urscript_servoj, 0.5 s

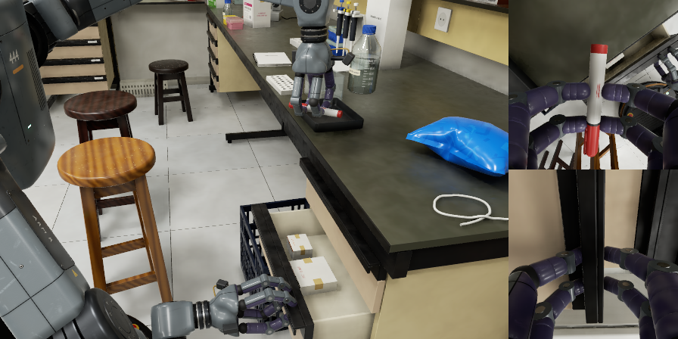R joints 37 35 -110 77 -61 -81 141, 592 -115 113, 100 0 0, 0 0 100, 15, tips 22 -15 174, 22 19 175, -22 19 174, -22 -12 174. L joints 114 34 -119 72 -67 78 -96, 715 146 461, 7 -4 -100, -61 -79 -1, 10, tips 22 17 154, 22 -12 154, -22 -15 154, -22 15 154. Torso joints 527. Camera 377 -772 830, 18 86 -48, 98 -20 1
servoj([0.6507, 0.6060, -1.9273, 1.3474, -1.0734, -1.4162, 2.4555]) # right
rq_move(229) # right
set_thumb([0.022, -0.015, 0.174]) # right
set_index([0.022, 0.019, 0.175]) # right
set_middle([-0.022, 0.019, 0.174]) # right
set_ring([-0.022, -0.012, 0.174]) # right
servoj([1.9848, 0.5995, -2.0768, 1.2625, -1.1676, 1.3559, -1.6792]) # left
rq_move(239) # left
set_thumb([0.022, 0.017, 0.154]) # left
set_index([0.022, -0.012, 0.154]) # left
set_middle([-0.022, -0.015, 0.154]) # left
set_ring([-0.022, 0.015, 0.154]) # left
set_torso([0.527])

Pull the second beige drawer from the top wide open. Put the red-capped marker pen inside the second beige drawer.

servoj([0.5465, 0.6626, -1.9812, 1.4915, -1.1440, -1.5852, 2.4037]) # right
rq_move(254) # right
set_thumb([0.022, 0.011, 0.160]) # right
set_index([0.022, -0.019, 0.154]) # right
set_middle([-0.022, -0.018, 0.154]) # right
set_ring([-0.022, 0.025, 0.152]) # right
servoj([2.0147, 0.6570, -2.0872, 1.3824, -1.1802, 1.3485, -1.6238]) # left
rq_move(255) # left
set_thumb([0.022, 0.004, 0.146]) # left
set_index([0.022, 0.009, 0.141]) # left
set_middle([-0.022, 0.008, 0.141]) # left
set_ring([-0.022, -0.008, 0.140]) # left
